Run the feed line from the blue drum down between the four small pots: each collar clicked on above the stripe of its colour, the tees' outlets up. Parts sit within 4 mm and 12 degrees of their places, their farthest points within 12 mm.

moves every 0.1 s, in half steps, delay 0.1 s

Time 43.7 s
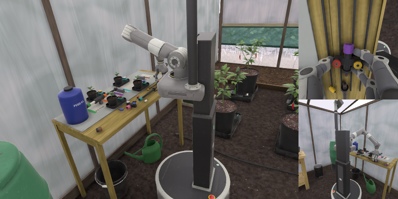C528 R505696685500600500579500439084t500444676i530522678m500552678r470520679e458571619

Rt500523497i500489496m500490499r500490496
Rt500524497i500486496m500489499r500487496
hold
hold
R500482500m500489499
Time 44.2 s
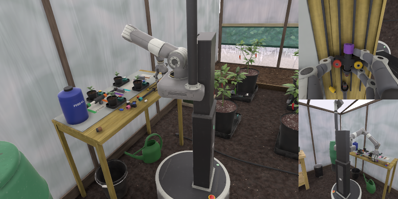C528 R505696685500600500579500439078t500447676i530521678m500549678r470520678e458571619

R496460500500494500500
R477438497500476500500
R458424495500458500500
R443416496500444500500
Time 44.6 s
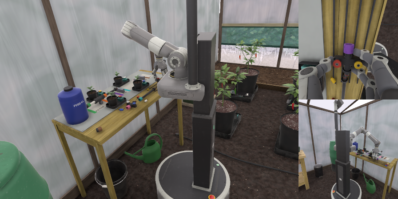C528 R502686684500600500586500449078t500447676i530521678m500549678r470520678e458565615

R438416493500438500500e511436444
R435416494500434500500
R435418494498432499500
R431428495498430499500
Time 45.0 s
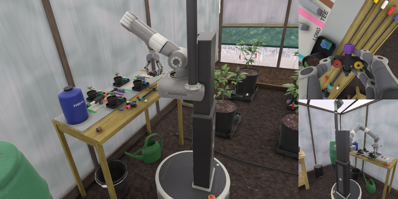C528 R488667683500600501600500496078t500447676i530521678m500549678r470520678e461550602

R426440495500428500500
R420458494500428500500
R418472494498428499500
R418486494498426499500
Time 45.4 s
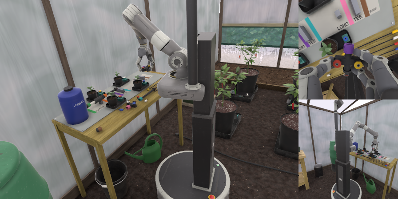C528 R471655681500600501587499550078t500447676i530521678m500549678r470520678e467539594

R418494494499426502500
R418500494499428502500
R418500494500428500500
R416500493500426500500
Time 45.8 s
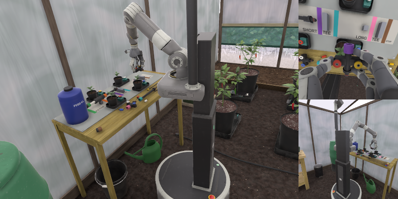C528 R453654680500600500545500589078t500447676i530521678m500549678r470520678e469538594

R416500493499426502500e492510508
R420506494499428502500
R422516493500428500500
R431534495500426500500
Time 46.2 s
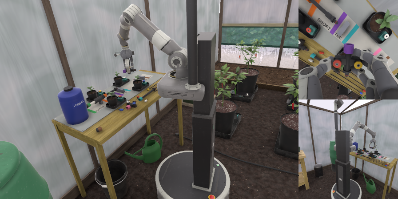C528 R434655678500600500490500599078t500447676i530521678m500549678r470520678e467540596

R439552496501426503500
R447574497501428503500
R456586497500432500500
R465588496500442500500
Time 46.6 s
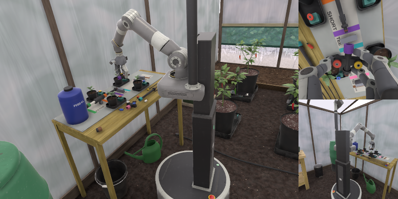C528 R421668677501600500438500578078t500447676i530521678m500549678r470520678e463547602

R472578495501456503500
R483558493501476503500
R492538492
R498518495
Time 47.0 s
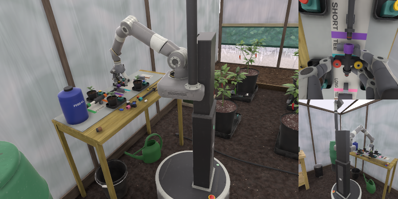C528 R416684676500600500418500558078t500447676i530521678m500549678r470520678e459556609

hold
R500498500500500500500
hold
hold
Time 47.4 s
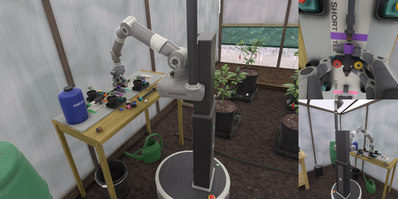C528 R415685676500600500418500558078t500447676i530521678m500549678r470520678e459557609

hold
R501502498
R498504495
R495502491
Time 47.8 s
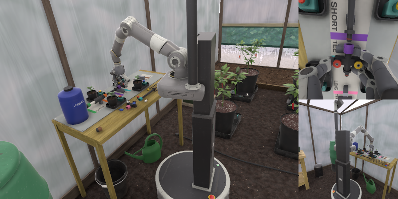C528 R415686675500600500418500558078t500447676i530521678m500549678r470520678e459558609

R493500491
R493500491
R495500491
R495500491
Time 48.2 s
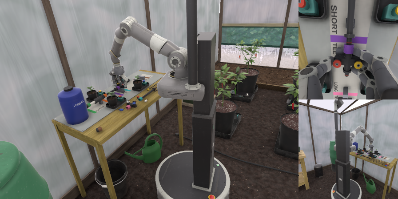C528 R414686673500600500418500558078t500447676i530521678m500549678r470520678e458558608

R493498491
R491500490
R493500491
R495500491
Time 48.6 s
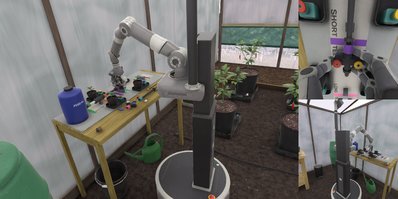C528 R412686671500600500418500558078t500447676i530521678m500549678r470520678e458557606

R495500491
R493500491
R493500491
R492500488
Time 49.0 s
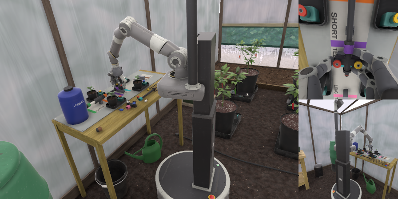C528 R411686670500600501418500558078t500447676i530521678m500549678r470520678e457557605

R488500486
R485500483
R485500479
R480500474
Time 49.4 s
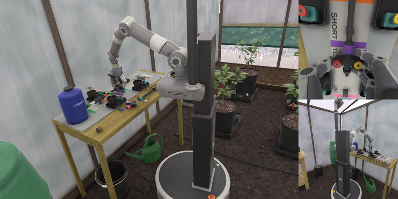C528 R411686670500600501418500557078t500447676i530521678m500549678r470520678e457557605

R499500497500500500500 B500500500
hold
R499500497500502500500
R497500497
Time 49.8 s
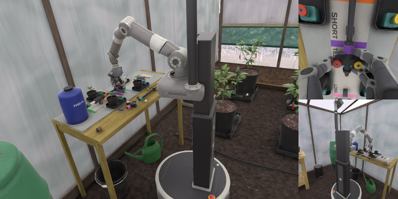C528 R411686670500600501418500557078t500447676i530521678m500549678r470520678e457557605

hold
hold
R499500497497502501500
R498500499
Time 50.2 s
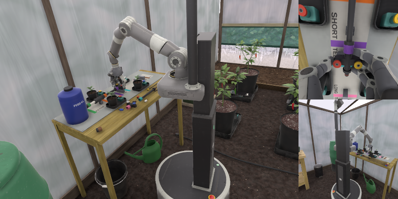C528 R411686670500600501418500558078t500447676i530521678m500549678r470520678e457557605

R499500502
R502500501
R502500501
hold
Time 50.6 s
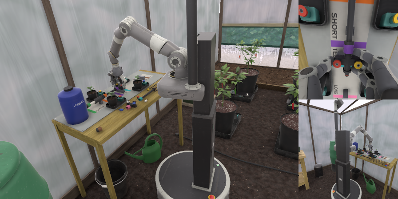C528 R411686670500600500418500558078t500447676i530521678m500549678r470520678e457557606

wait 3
R503500503
hold
hold
Rt500485499i500507499m500513499r500506499
Rt500481498i500505499m500513500r500505499
Rt500481498i500505499m500513500r500505499
Rt500487499i500508500m500509500r500507500
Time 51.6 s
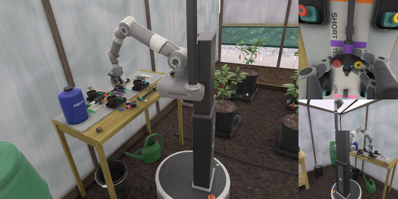C528 R412686670500600500419500558094t500439675i530524677m500556678r470523678e458557606

Rt500499501i500509501m500503500r500509501
Rt500505502i500510501r500509501
Rm500499500r500508500
Rt500505501r500505500
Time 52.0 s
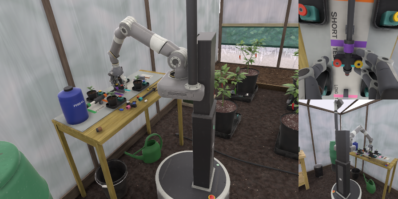C528 R412686670500600500419500558110t500431675i530533678m500564678r470532678e458557606

hold
hold
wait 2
R498500499
hold
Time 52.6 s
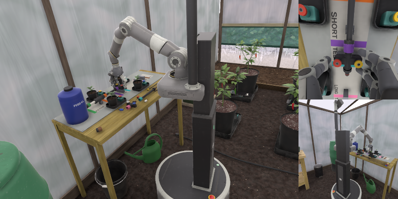C528 R412686670500600500419500558105t500435676i530536678m500563678r470536678e458557606

hold
R501500498
hold
R500496500t500508500i500495500m500496500r500496500
R500482500t500516500i500488500m500488500r500488500
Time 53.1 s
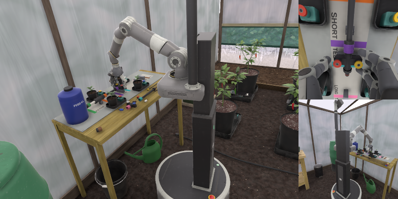C528 R412686670500600500419500558105t500435676i530536678m500563678r470536678e457557606

R503466499m500488500
R515448491t500512500i500494500m500488500r500495500
R529436482t500512500i500497500m500488500r500497500
R552438470t500512500m500501500
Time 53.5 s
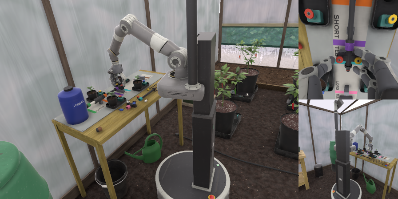C528 R413679669500600500419500558079t500449676i530526678m500551678r470526678e460552604

R571450461t500512500m500504500r500498500
R581462456t500512500
R585472453t500513500
R588486452t500502499i500499500m500498500r500499500
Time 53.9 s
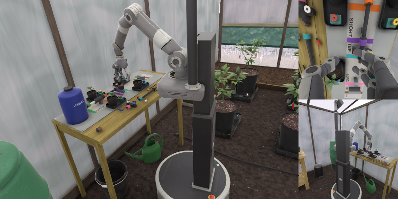C528 R427667661499600500419499558065t500462676i530525678m500551678r470524678e471537597

R588498450t500507498i500495499m500492500r500496499
R586512452t500505500i500499500m500493500r500500501
R582526454501498498500t500504500i500501500m500488500r500501500
R576544458t500503501m500488500e515490495
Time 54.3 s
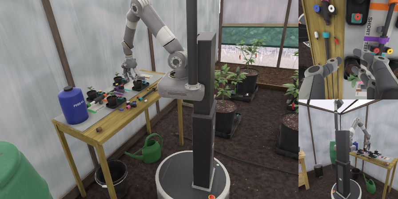C528 R447666651499600500419499558052t500470675i530522678m500546678r470522678e482526591

R570556462t500502500m500488500
R562562467m500488500
R553560472t500502500i500499500m500496500r500499500
R540546478t500509498i500496499m500498499r500496499
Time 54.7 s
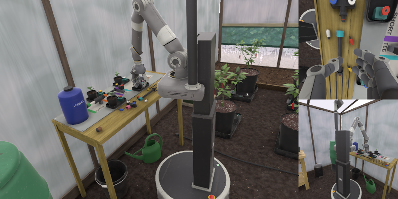C528 R462678642500600501418499558036t500473676i530524678m500532678r470524678e485526593

R524528484t500501500i500500499m500496500r500500501
R512514492t500499500i500501500m500495500r500501500
hold
Rm500497500
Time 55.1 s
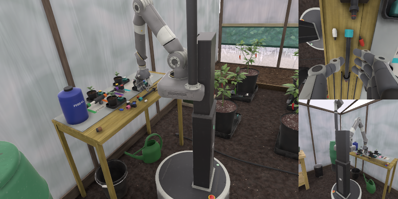C528 R468685639500600501418499558028t500476675i530523677m500528678r470523678e484527598

Rm500498500
R500502500
R499512497
R497524497498500499500
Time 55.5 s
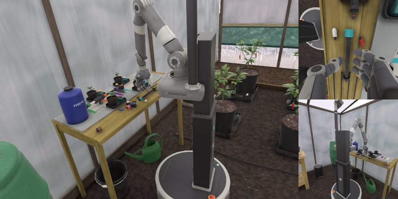C528 R468686639500600501418499558027t500474676i530524678m500524678r470524678e484528598

R497534497
R498540499
R498536499
R500526500
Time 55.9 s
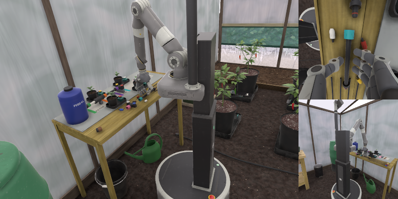C528 R468694638501600500418501558027t500474676i530524678m500524678r470524678e481532603

R501514498
hold
hold
hold
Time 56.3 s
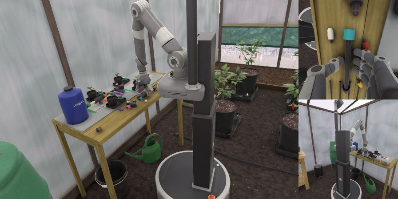C528 R468696638500600500418500558027t500474676i530524678m500524678r470524678e479535606

Rt500504500i500495500m500495500r500495500
hold
Rt500504500i500495500m500495500
Rt500504500i500495500m500495500r500495500
Rt500504500i500495500m500495500r500495500
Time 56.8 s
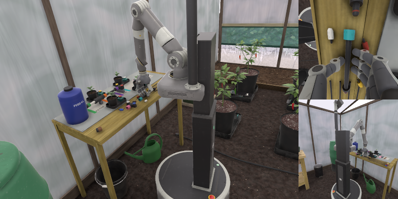C528 R468696638500600500418500558019t500478675i530519678m500520678r470520678e480534606

Rt500504500i500495500m500495500r500495500
Rt500499500i500495500m500495500r500495500
Rt500503499i500498499m500498499r500498499
Rt500512496i500495498m500495498r500495498
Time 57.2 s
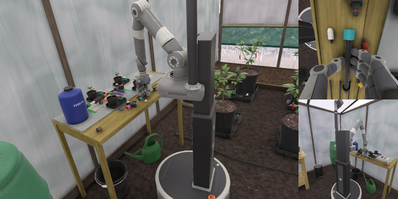C528 R468696638500600500418500558013t500479676i530515679m500516679r470516678e480534606

Rt500520491i500492496m500492496r500493496
Rt500521490i500491496m500491496r500491496
Rt500521491i500489496m500489496r500489496
Rt500519492
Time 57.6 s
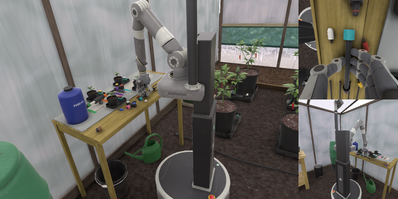C528 R468696638500600500418500558010t500482675i530515678m500515678r470515678e480534606

hold
hold
R499482502
R498460504
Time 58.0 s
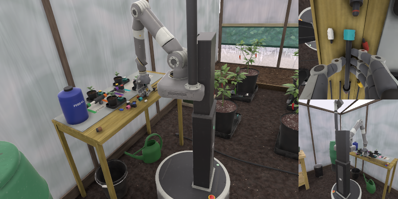C528 R468696638500600500418500558010t500482675i530515678m500515678r470515678e480534606

R493436517
R484420532499502502500
R479412543
R477410549502500501500
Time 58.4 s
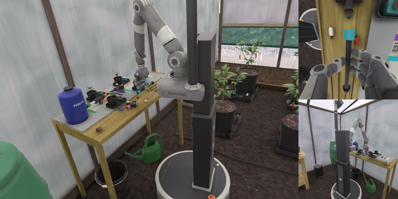C528 R465681643499600500419499558010t500482675i530515678m500515678r470515678e484527598

R474410552502500501500
R472412556
R469424567502502501500
R463440578e487508510
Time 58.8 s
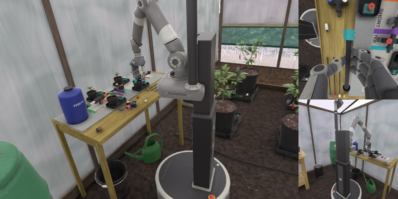C528 R460661655498600501419498558010t500482675i530515678m500515678r470515678e491522592

R457464586501500503500e470524529
R453486591503500503500
R456508594503502503500
R457526592503502503500
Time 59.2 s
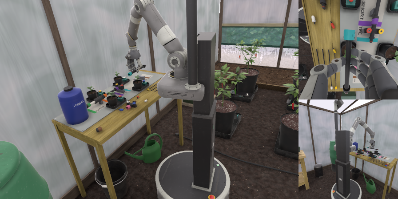C528 R450654674496600502419496559010t500482675i530515678m500515678r470515678e486526597

R458546584503500503500
R461562577505500504500
R465574568
R468580560502502505500
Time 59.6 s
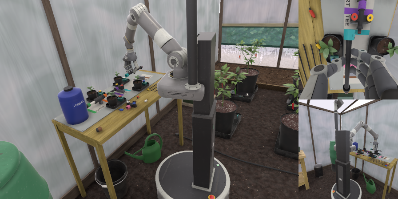C528 R441665692495600503420494559010t500482675i530515678m500515678r470515678e477540612

R473580549
R478574536503500503500
R485556515
R492538499
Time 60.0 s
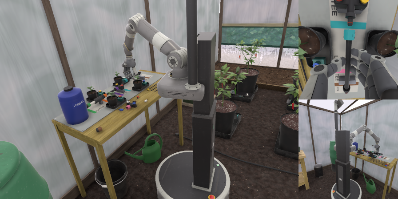C528 R435682702494600504420493560010t500482675i530515678m500515678r470515678e471556623

R495518496
hold
R500500500502500501500
hold
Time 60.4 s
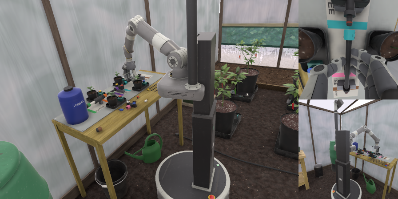C528 R435686702493600504420492560010t500482675i530515678m500515678r470515678e470559625

hold
R499500497
R498502495503498497500
R495504491506498496500
R493502491
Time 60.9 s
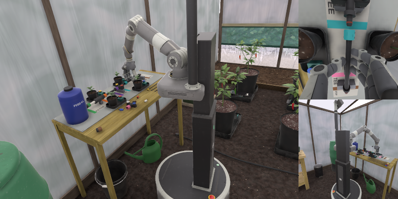C528 R434686701493600506420491559010t500482675i530515678m500515678r470515678e469558624

R493500491503500499500
R495500491
R493500491
R493500491
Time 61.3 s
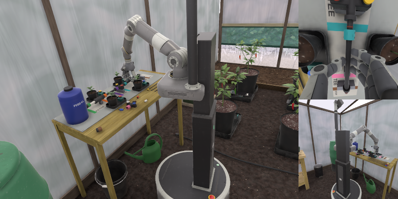C528 R433686699495600508419491559010t500482675i530515678m500515678r470515678e468558621

R493500491
R491500490
R491500490
R493500491
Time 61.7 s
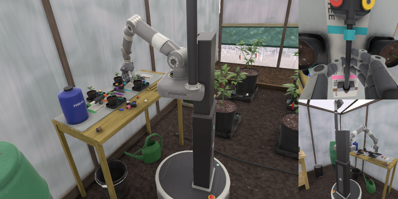C528 R431686697494600508420491559010t500482675i530515678m500515678r470515678e467557620

R493500491
R493500491
R493500491
R492500488t500518493i500488495m500488495r500488495
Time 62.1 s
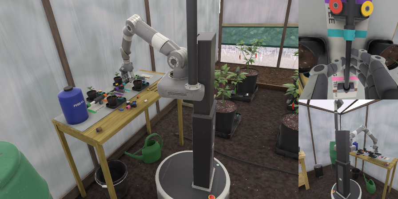C528 R430686695495600508420491559010t500482675i530515678m500515678r470515678e466557619

R491500485
R487502484
R484502480
R480500474
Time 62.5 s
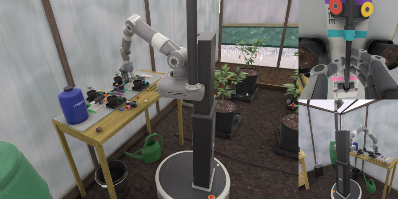C528 R430686695495599509420491559010t500482675i530515678m500515678r470515678e466556618

R478500471t500519492i500489496m500489496r500489496
R498500499 B500500500
hold
hold
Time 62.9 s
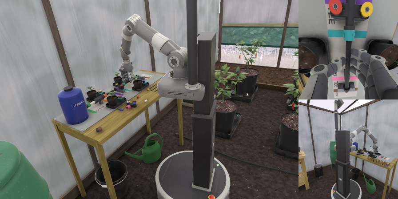C528 R430686695495600508420491559010t500482675i530515678m500515678r470515678e466556618

hold
hold
R497500497
R498502499
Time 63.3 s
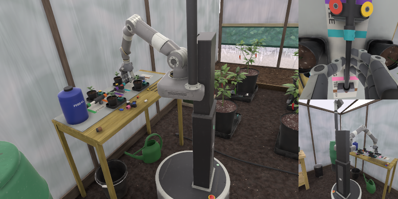C528 R430686695495600508420491559010t500482675i530515678m500515678r470515678e466556619

R500502500
R502500501
hold
hold
hold
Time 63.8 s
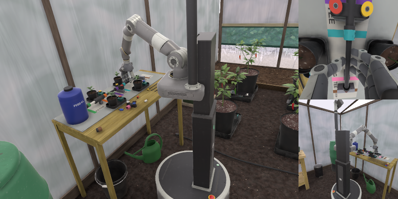C528 R430686695494600508420491559010t500482675i530515678m500515678r470515678e467557619

R501500503501500498500
R503500503
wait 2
R501500503t500511496i500494498m500494498r500494498
R502500501t500501500i500499500m500499500r500499500
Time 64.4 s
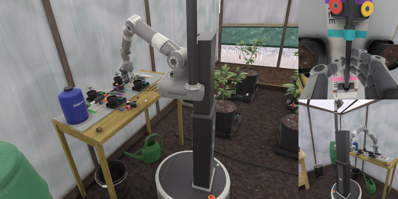C528 R430686695495600508420491559011t500481675i530515678m500515678r470516679e467557619

R502500501t500499500i500501500m500501500r500501500
Rt500497500i500502500m500503500r500503500
Rt500497499i500504499m500504499r500504499
Rt500493500i500509500m500508500r500509500
Rt500492500i500510500m500509500r500509500
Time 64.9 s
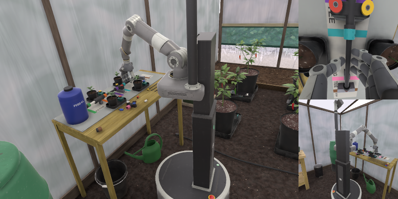C528 R430686696495600508420491559017t500478675i530518678m500519678r470519678e466557619

Rt500494500i500507500r500506500
R496500498i500503500m500503500
R497498497
R497498497t500499501
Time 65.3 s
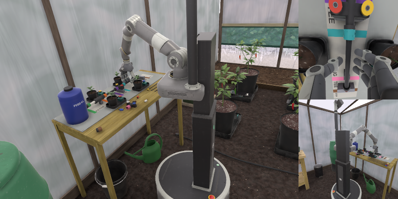C528 R430686695495600508420491559031t500472675i530526678m500526678r470526678e466557619

hold
hold
hold
R500482500t500494500i500507500m500507500r500507500
R500460500t500485500i500515500m500515500r500515500
